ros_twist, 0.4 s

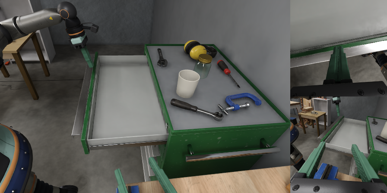R 451 -57 1077, -25 94 -24, 97 26 0, 64. L 298 492 1005, 25 -4 -97, -11 -99 1, 0. Camera 423 -230 1430, 14 74 -65, 99 -13 6

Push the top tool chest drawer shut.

right_twist: {linear: {x: 0.000, y: 0.000, z: 0.000}, angular: {x: 0.00, y: 0.00, z: 0.00}}
right_gripper: {position: 0.064}
left_twist: {linear: {x: -0.160, y: 0.120, z: -0.063}, angular: {x: 0.02, y: 0.08, z: 0.19}}
left_gripper: {position: 0.000}
